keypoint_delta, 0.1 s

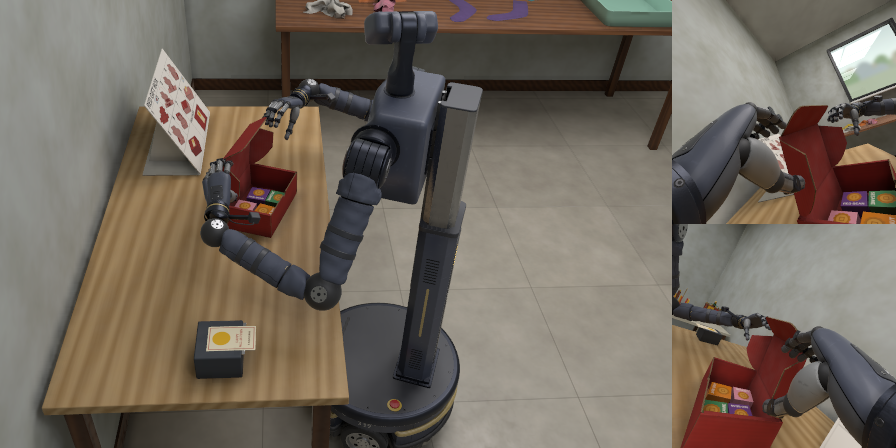R -130 1088 1829, -28 62 -73, -39 -77 -50, 75, tips 15 2 124, 21 91 125, 4 92 126, -12 92 122, -28 93 108. L -248 1070 1517, 11 44 89, 20 87 -45, 75, tips 14 -2 124, 21 -91 125, 4 -92 126, -13 -93 121, -27 -91 109. Base. Camera 2069, 3 62 78, 100 -4 0

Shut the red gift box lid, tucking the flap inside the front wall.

R478499509498476470495474497t499501500i500500500m500500500r500500500l500500500 L488498505509491506503500499t500500500i500500500m500500499r500500500l499498499 B500500500
